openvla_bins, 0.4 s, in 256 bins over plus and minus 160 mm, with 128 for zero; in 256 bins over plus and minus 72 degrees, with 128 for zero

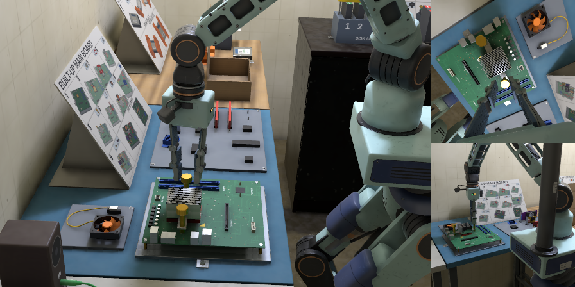R -60 59 1198, -3 88 48, -97 -14 19, 31. Base. Camera 727, 3 -88 -48

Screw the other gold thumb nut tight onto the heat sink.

128 129 128 129 76 101 58 128 128 128
